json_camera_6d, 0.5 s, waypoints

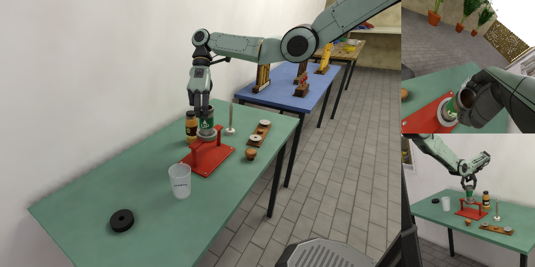R 13 -85 836, 4 86 52, -20 51 -83, 45, tips 19 21 149, 31 87 150, 7 82 149, -14 51 67. Camera 1401, -3 -85 -52
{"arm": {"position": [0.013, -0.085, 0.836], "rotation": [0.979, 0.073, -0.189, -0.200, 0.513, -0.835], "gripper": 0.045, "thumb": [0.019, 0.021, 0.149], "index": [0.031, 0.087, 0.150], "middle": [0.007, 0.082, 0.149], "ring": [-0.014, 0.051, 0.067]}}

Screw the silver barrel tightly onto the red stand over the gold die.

{"arm": {"position": [0.014, -0.085, 0.836], "rotation": [0.806, 0.287, -0.518, -0.591, 0.435, -0.679], "gripper": 0.030, "thumb": [0.022, 0.045, 0.144], "index": [0.029, 0.072, 0.147], "middle": [0.008, 0.075, 0.147], "ring": [-0.014, 0.052, 0.067]}}
